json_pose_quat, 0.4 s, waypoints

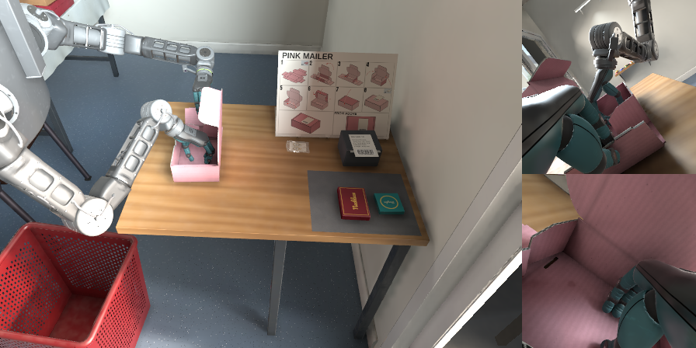R 489 8 17, 2 0 -100, 99 -13 2, 32, tips 6 23 123, 21 69 125, 4 72 125, -12 73 122. L 513 219 54, -8 -51 -86, 15 85 -51, 0, tips 15 -38 124, 19 -50 125, 5 -51 125, -13 -51 122. Base. Camera 489 -960 861, 16 70 -70, 98 -20 2
{"right": {"position": [0.489, 0.008, 0.017], "rotation": [0.004, 0.753, 0.658, 0.008], "gripper": 0.032, "thumb": [0.006, 0.023, 0.123], "index": [0.021, 0.069, 0.125], "middle": [0.004, 0.072, 0.125], "ring": [-0.012, 0.073, 0.122]}, "left": {"position": [0.513, 0.219, 0.054], "rotation": [0.021, -0.083, -0.960, 0.265], "gripper": 0.000, "thumb": [0.015, -0.038, 0.124], "index": [0.019, -0.050, 0.125], "middle": [0.005, -0.051, 0.125], "ring": [-0.013, -0.051, 0.122]}, "base": [0.000, 0.000, 0.000]}

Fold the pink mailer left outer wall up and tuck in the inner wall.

{"right": {"position": [0.484, 0.006, -0.001], "rotation": [0.006, 0.754, 0.657, 0.007], "gripper": 0.034, "thumb": [0.015, 0.023, 0.124], "index": [0.021, 0.071, 0.126], "middle": [0.004, 0.071, 0.125]}, "left": {"position": [0.508, 0.199, 0.053], "rotation": [0.018, -0.080, -0.980, 0.182], "thumb": [0.018, -0.064, 0.112], "index": [0.019, -0.034, 0.118], "middle": [0.005, -0.044, 0.121], "ring": [-0.011, -0.046, 0.120]}}
